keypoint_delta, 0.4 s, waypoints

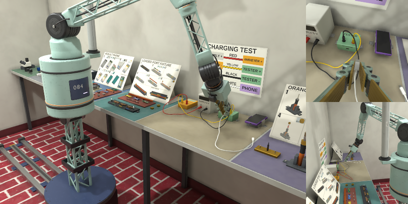R 398 562 1393, 40 79 46, 75 1 -66, 15. Base. Camera 670, 0 34 94, 100 1 0

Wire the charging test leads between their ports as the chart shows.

R506527582507502489485503509 B500500500
